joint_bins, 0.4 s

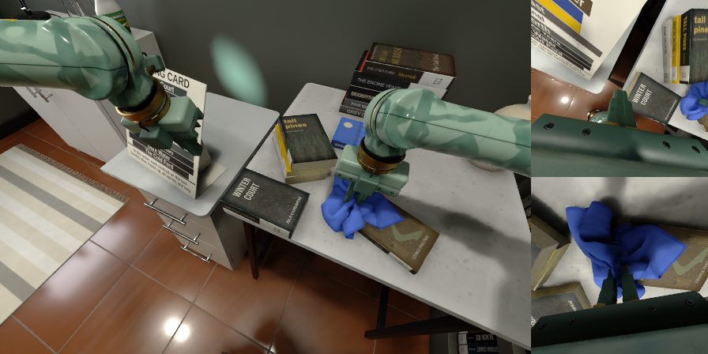R joints 100 37 -89 110 118 -108 125, 505 -138 792, 0 0 -100, -30 -95 0, 9. L joints 135 56 -114 126 110 -75 89, 513 197 884, 29 -20 -94, -5 -98 19, 0. Torso joints 165. Base. Head 9 52. Camera 224 11 1189, 61 9 -78, 15 -99 0

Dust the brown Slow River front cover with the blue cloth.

126 128 128 127 125 130 126 11 128 128 128 128 128 128 128 0 128 128 128 128 128 128
